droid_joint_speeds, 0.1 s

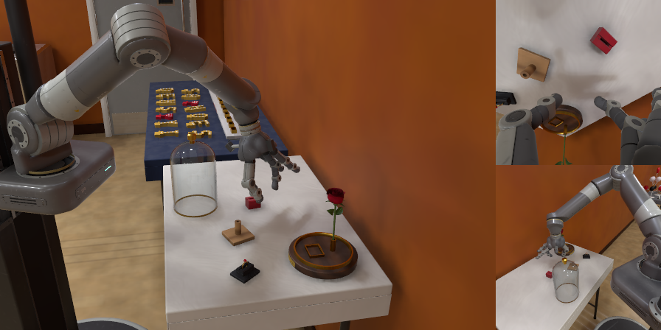R joints 17 51 62 110 -94 65 1, 578 237 114, 27 -6 -96, 42 90 7, 58, tips 0 -41 176, 30 124 157, 0 39 178, -30 122 159. Torso joints 768. Camera 754 -898 725, -18 89 -42, 98 20 0

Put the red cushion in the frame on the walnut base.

[-0.82, 0.12, -0.32, -0.38, 0.04, 0.64, 0.95, 0.62, 0.000, 0.000, 0.000, 0.000, 0.000, 0.000, 0.000, 0.000, 0.000, 0.000, 0.000, 0.000, 0.000]
